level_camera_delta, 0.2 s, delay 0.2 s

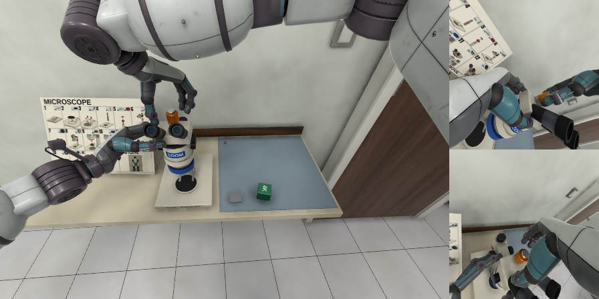R -149 290 470, 0 100 1, 69 0 73, 77, tips 23 5 153, 34 102 154, 9 102 155. L -194 357 442, 98 0 21, 21 -13 -97, 74, tips 18 -20 156, 33 -111 157, 9 -118 154. Base. Head -3 43. Camera 1354, 0 68 73, 100 0 0

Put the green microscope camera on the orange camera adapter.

R526458498500495500492t498509500i500500500m500500500 L500500501500499500485t501484499i499510501m500500500 B500500500 E501500
